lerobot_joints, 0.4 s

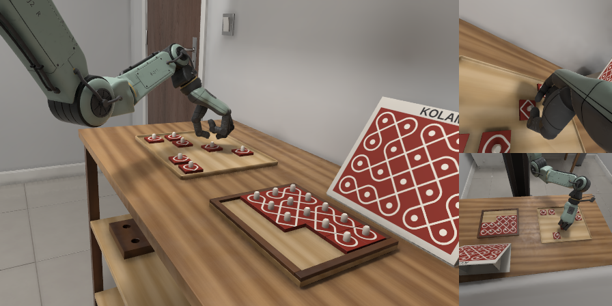R joints -24 28 79 -32 -89 58, 703 163 37, 0 0 -100, 77 -63 0, 6, tips 22 38 128, 24 74 131, 8 52 89, -13 48 79. Torso joints 583. Base. Camera 13 -619 340, 66 68 -31, 73 -68 7
{"j1.pos": -23.6, "j2.pos": 28.4, "j3.pos": 79.5, "j4.pos": -32.3, "j5.pos": -89.2, "j6.pos": 57.9, "grip.pos": 5, "thumb_x.pos": 22.0, "thumb_y.pos": 38.3, "thumb_z.pos": 128.3, "index_x.pos": 23.6, "index_y.pos": 74.5, "index_z.pos": 130.8, "middle_x.pos": 8.1, "middle_y.pos": 52.2, "middle_z.pos": 89.2, "ring_x.pos": -13.3, "ring_y.pos": 48.1, "ring_z.pos": 79.4, "t1.pos": 583.4, "forward.pos": 0.0, "left.pos": 0.0, "turn_left.pos": 0.0}

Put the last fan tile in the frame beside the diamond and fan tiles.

{"j1.pos": -23.5, "j2.pos": 28.2, "j3.pos": 79.0, "j4.pos": -32.2, "j5.pos": -88.3, "j6.pos": 58.3, "grip.pos": 5, "thumb_x.pos": 22.0, "thumb_y.pos": 38.2, "thumb_z.pos": 128.4, "index_x.pos": 23.6, "index_y.pos": 74.4, "index_z.pos": 130.7, "middle_x.pos": 8.1, "middle_y.pos": 52.1, "middle_z.pos": 89.0, "ring_x.pos": -13.3, "ring_y.pos": 48.1, "ring_z.pos": 79.5, "t1.pos": 583.4, "forward.pos": 0.0, "left.pos": 0.0, "turn_left.pos": 0.0}
